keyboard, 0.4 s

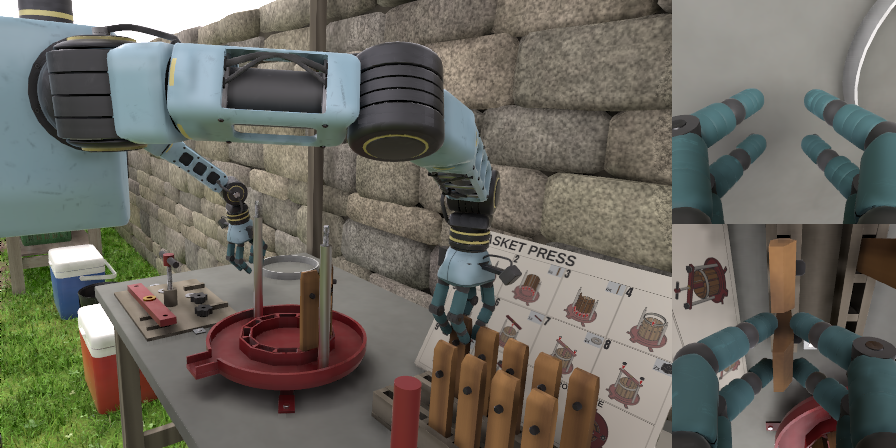R 207 333 740, 0 100 0, -82 0 -58, 7, tips 19 -12 131, 19 12 132, -19 12 131, -19 -12 131. L -230 429 1352, 16 97 20, 62 -26 74, 26, tips 19 21 131, 19 -21 131, -19 -21 131, -19 21 131. Base. Camera 493, 1 22 98, 100 -3 0

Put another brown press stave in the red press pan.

R> a11 r61 w15 q9 x7
